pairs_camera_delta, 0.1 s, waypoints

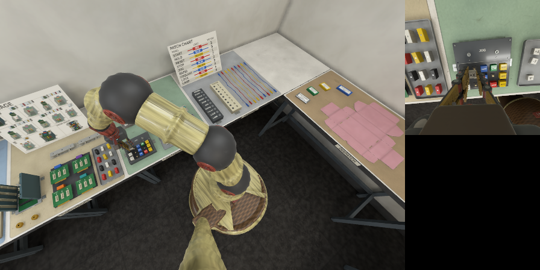R -446 70 861, 1 45 89, 88 -42 21, 19. Camera 885, 1 -45 -89

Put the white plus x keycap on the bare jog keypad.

position x=-21 y=+12 z=+4 rotation rx=+0.0 ry=-1.6 rz=-2.5 grip=-6
